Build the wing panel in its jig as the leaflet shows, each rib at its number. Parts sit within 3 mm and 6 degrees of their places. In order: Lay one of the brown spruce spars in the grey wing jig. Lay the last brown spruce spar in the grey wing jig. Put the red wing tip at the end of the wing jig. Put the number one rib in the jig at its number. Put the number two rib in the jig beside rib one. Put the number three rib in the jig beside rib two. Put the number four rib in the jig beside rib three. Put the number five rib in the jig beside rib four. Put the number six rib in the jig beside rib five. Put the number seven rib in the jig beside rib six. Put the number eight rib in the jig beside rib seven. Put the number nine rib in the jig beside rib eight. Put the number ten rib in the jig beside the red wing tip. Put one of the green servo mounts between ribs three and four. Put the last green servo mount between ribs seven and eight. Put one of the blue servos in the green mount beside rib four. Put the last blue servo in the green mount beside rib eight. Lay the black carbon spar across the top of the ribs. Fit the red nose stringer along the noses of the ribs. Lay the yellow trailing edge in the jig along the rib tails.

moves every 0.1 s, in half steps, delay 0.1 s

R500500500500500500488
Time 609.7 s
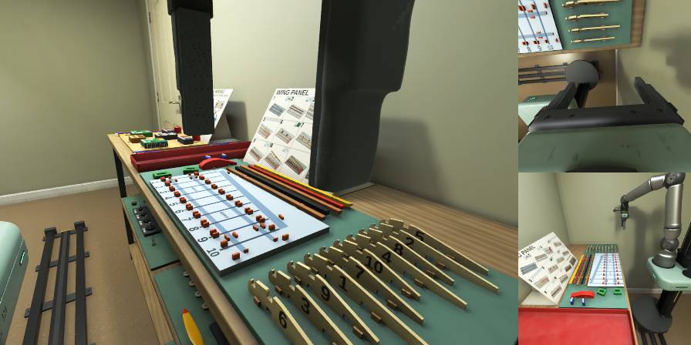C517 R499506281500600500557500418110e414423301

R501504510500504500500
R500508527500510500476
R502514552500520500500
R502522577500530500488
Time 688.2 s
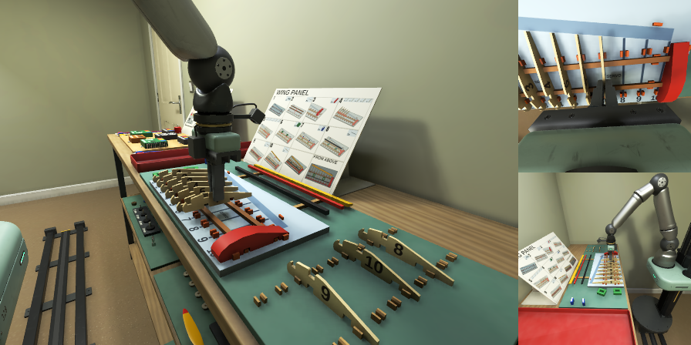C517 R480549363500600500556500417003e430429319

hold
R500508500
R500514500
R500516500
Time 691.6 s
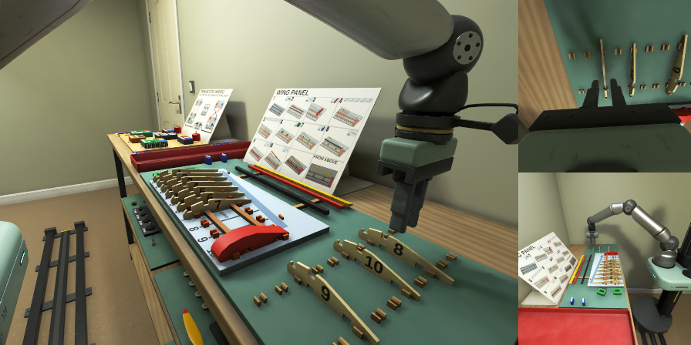C517 R554547332500600500417500444021e469459320

hold
R500500500
hold
hold
R500516500
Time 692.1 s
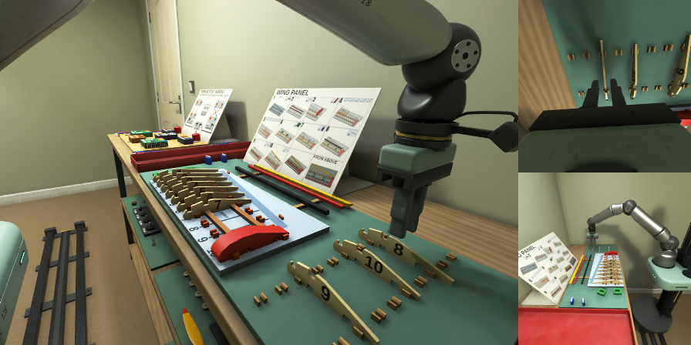C517 R554548332500600500417500444021e469459320

R500530500
R500534500
R500528500
R500518500
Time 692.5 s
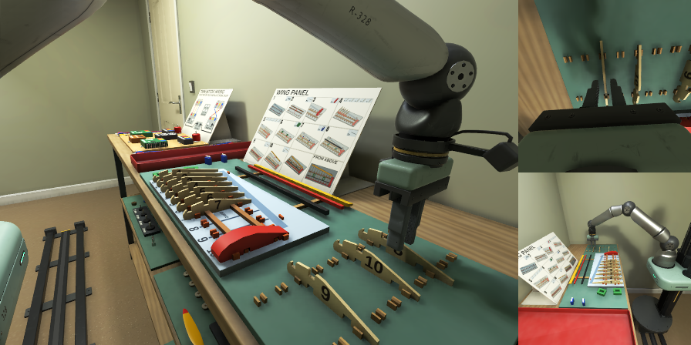C517 R554554332500600500417500444021e471462321

R500508500
hold
R500502500500498500479
hold
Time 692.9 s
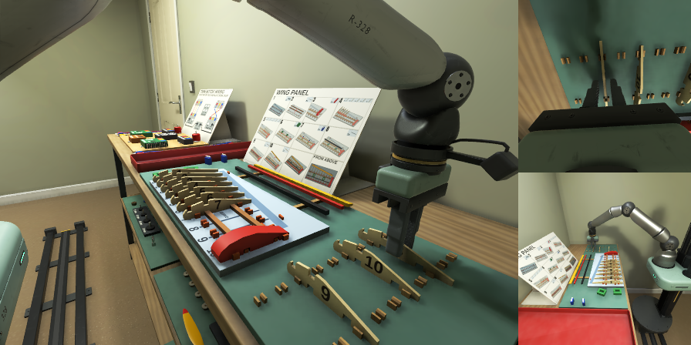C517 R554555332500600500418500443017e471462321

hold
hold
R500496500
R500480500
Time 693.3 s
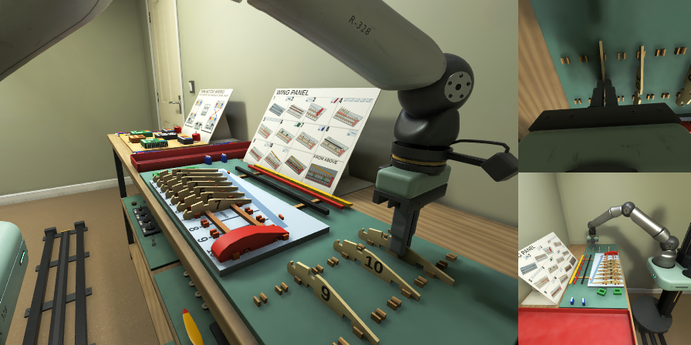C517 R554555332500600500418500443003e471462321

R498460501
R494434502500498500500e480472492
R483416506498490501500e470460491
R447428517498466501500
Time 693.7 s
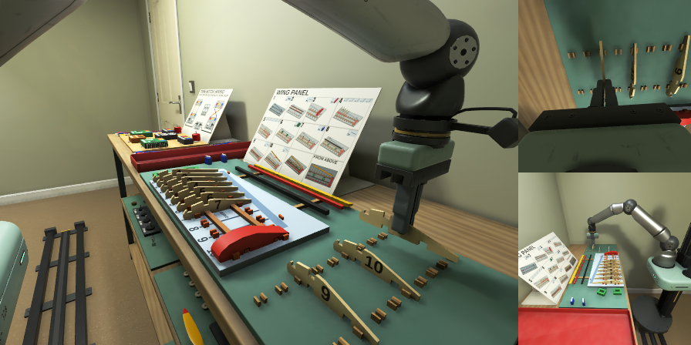C517 R552541333500600500420500440003e467456319

R413454530500442500500
R396474536500432500500
R394488537501430502500
R394496537501430502500
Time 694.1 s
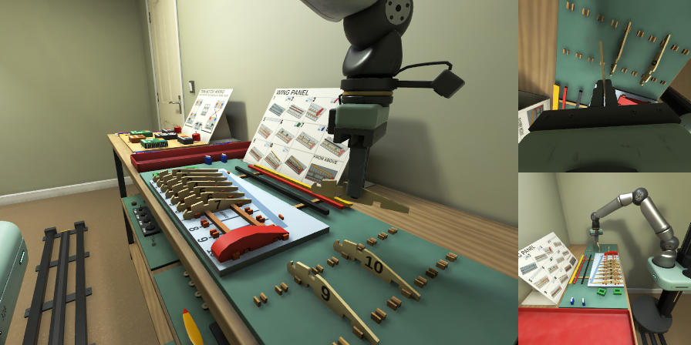C517 R531535340501600500458501409003e450440317

R395498534499430503500
R394500537498430501500
R396502536500430500500
R401506532501434502500
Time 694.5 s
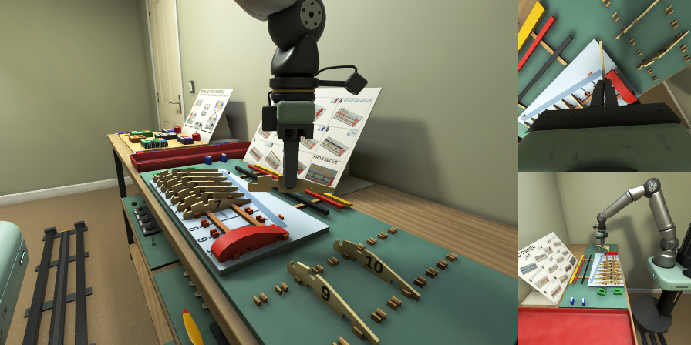C517 R507535348501600500511500401003e435431315

R411510529499440503500
R425516527501450502500
R440522522501462502500
R456536514500472500500
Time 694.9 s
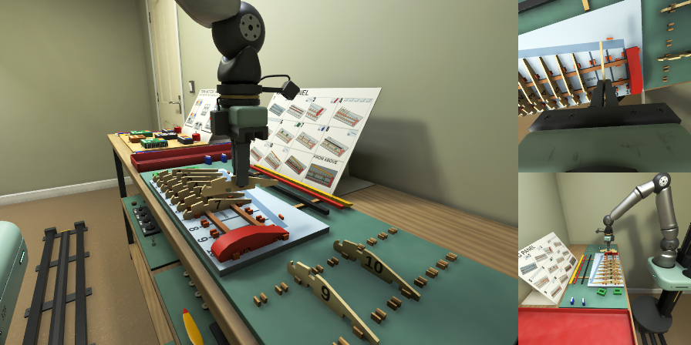C517 R490538354500600500548500413003e427427315

R472546511500480500500
R487544504
R496536501
R500520500
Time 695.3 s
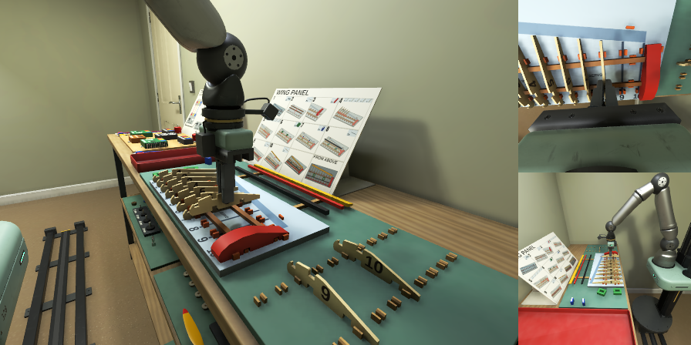C517 R486548355500600500556500417003e430429316

R500510500500500500500
hold
hold
hold
R502504499
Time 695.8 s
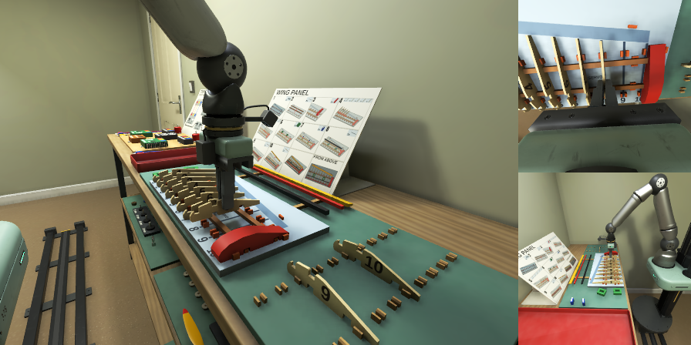C517 R486549355500600500556500417003e431429317

R502508499
R500510500
R498512501
R500514500
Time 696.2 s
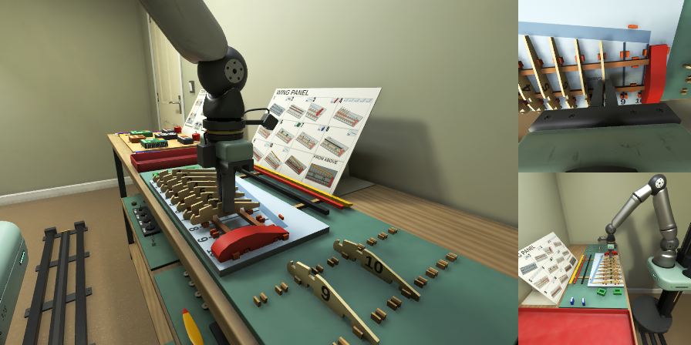C517 R486551355500600500556500417003e433430317

R500512500
R500506500
hold
hold
R500502500500500500515
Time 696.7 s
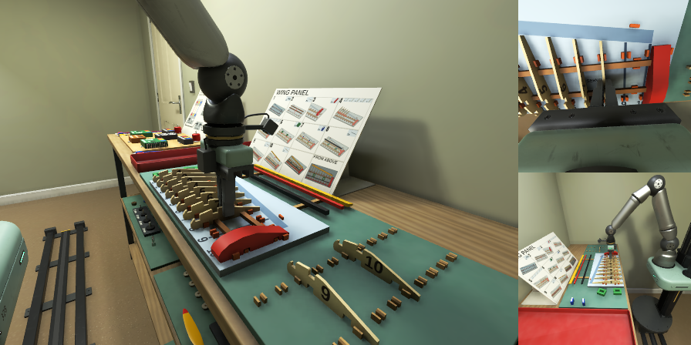C517 R486552355500600500556500417003e434430318

hold
hold
hold
R500490500
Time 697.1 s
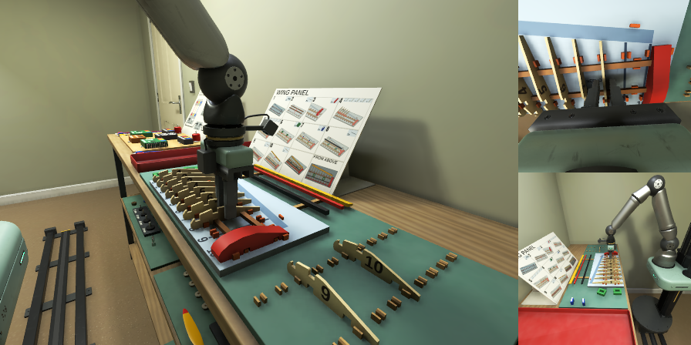C517 R486553355500600500556500417018e434430318

R500474500
R506458492500508500500
R518446477500522500500
R531450460500540500503
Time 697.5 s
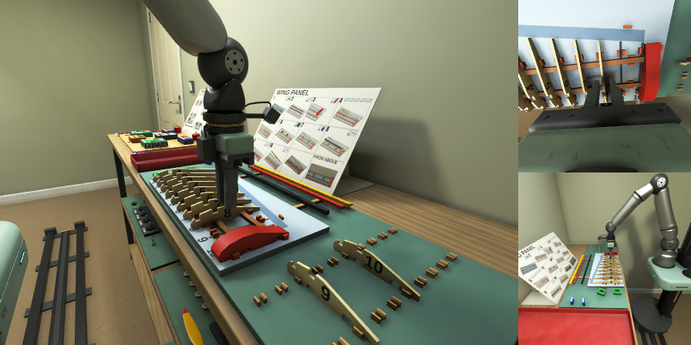C517 R488544353500600500549500413018e429428315

R543468444500556500500
R550486435500564500500
R552494433500566500500
R552498433500566500500
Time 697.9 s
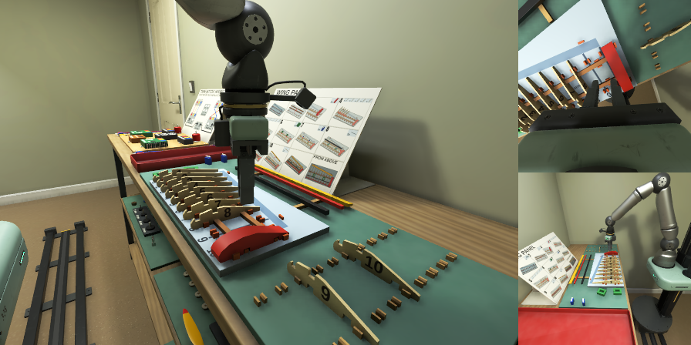C517 R498539339500600500504500400021e430428313

R550500433500566500500
R550502433500566500500e527512485
R552502433500566500500
R550504433500564500500
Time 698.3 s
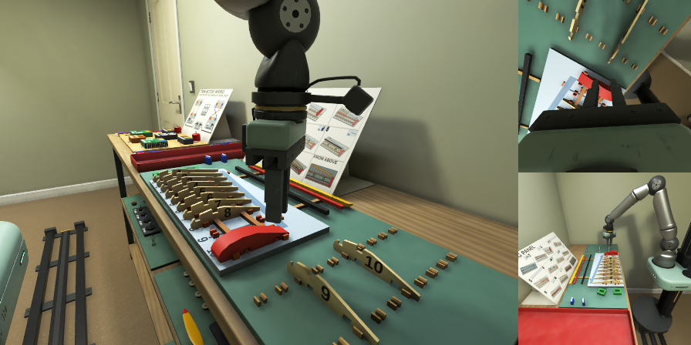C517 R510540324500600500454500411021e436431310

R546508441499560498500
R542514447499554498500
R536522455500546500500
R526528469500532500500
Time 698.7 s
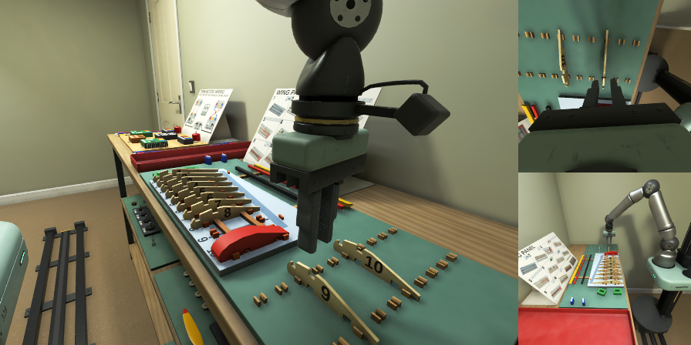C517 R519543312500600500422500438021e443435309

R512528484500516500500
R503522495
R501512497
R500506500
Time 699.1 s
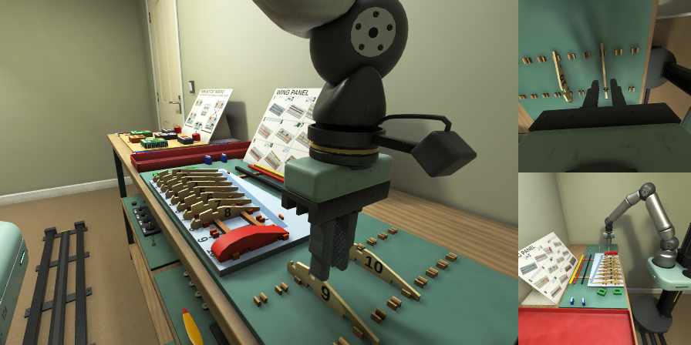C517 R521547310500600501417500444021e447437309

R500502500
hold
hold
R500516500
R500530500
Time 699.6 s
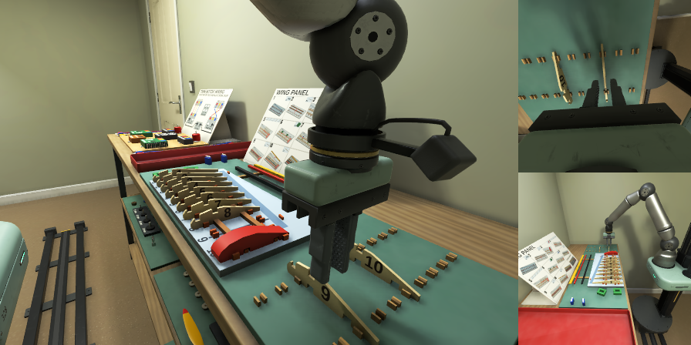C517 R521548310500600500417500444021e448437309

R500532500498500501500
R500526500
R498518501
R500510500
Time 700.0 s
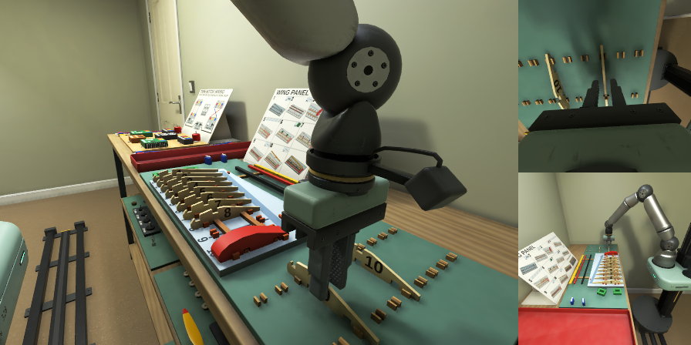C517 R521555310500600500417500444021e451439310

hold
R500500500500500500479
R500500500
hold
